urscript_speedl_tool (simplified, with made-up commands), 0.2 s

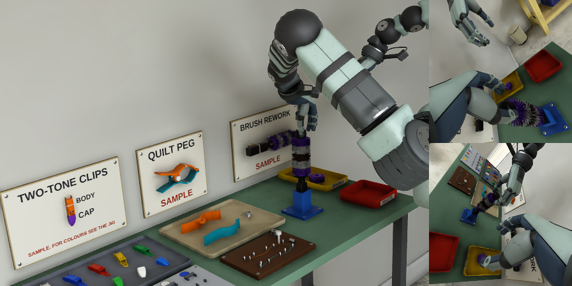R 361 366 1500, 0 100 0, -98 0 -20, 58, tips 12 4 105, 20 74 106, 5 74 106, -9 34 56. L 209 412 1406, 1 100 0, -55 0 -84, 42, tips 13 -12 105, 20 -67 105, 6 -67 106, -8 -34 56. Base. Camera 641, -2 29 96, 100 8 0

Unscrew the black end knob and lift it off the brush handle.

right: speedl(in_tool([-0.001, -0.003, 0.000, 0.00, 0.00, 0.00]), a=5)
right: rq_move(71)
right: set_thumb([0.000, 0.000, 0.000])
right: set_index([0.000, 0.000, 0.000])
right: set_middle([0.000, 0.000, 0.000])
right: set_ring([0.000, 0.000, 0.000])
left: speedl(in_tool([-0.002, -0.091, 0.004, 0.00, 0.00, 0.00]), a=5)
left: rq_move(116)
left: set_thumb([0.000, 0.000, 0.000])
left: set_index([0.000, 0.000, 0.000])
left: set_middle([0.000, 0.000, 0.000])
left: set_ring([0.000, 0.000, 0.000])
set_base([0.000, 0.000, 0.00])
